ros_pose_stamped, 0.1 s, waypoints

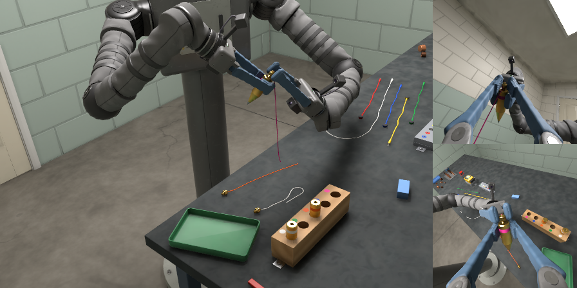R 556 28 1152, 8 74 -66, 97 -22 -12, 17. L 562 53 1179, 21 -67 71, -96 -1 28, 12. Camera 1484 -338 1594, -83 21 -52, 28 96 -8
right_pose: {position: {x: 0.5560, y: 0.0280, z: 1.1524}, orientation: {x: -0.729, y: -0.549, z: -0.282, w: 0.297}}
right_gripper: {position: 0.0172}
left_pose: {position: {x: 0.5623, y: 0.0527, z: 1.1794}, orientation: {x: 0.347, y: -0.158, z: 0.621, w: 0.685}}
left_gripper: {position: 0.0118}

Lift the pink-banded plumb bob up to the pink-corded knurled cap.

right_pose: {position: {x: 0.5530, y: 0.0286, z: 1.1544}, orientation: {x: -0.661, y: -0.599, z: -0.187, w: 0.412}}
right_gripper: {position: 0.0000}
left_pose: {position: {x: 0.5650, y: 0.0512, z: 1.1800}, orientation: {x: 0.241, y: -0.245, z: 0.566, w: 0.750}}
left_gripper: {position: 0.0000}
